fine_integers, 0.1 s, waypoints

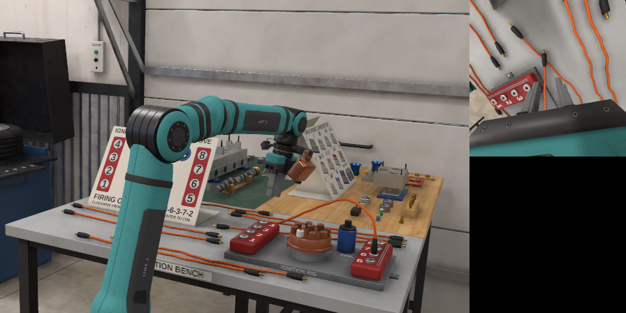R 706 -93 128, -13 12 -98, 97 -19 -15, 30. Base. Camera -795 -722 539, 87 45 -18, 46 -88 5
70578,-9321,12847,-22928,-18806,464,2989,0,0,0

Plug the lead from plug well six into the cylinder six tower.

71882,-7121,11304,-23778,-17216,-166,2989,-2,-6,0
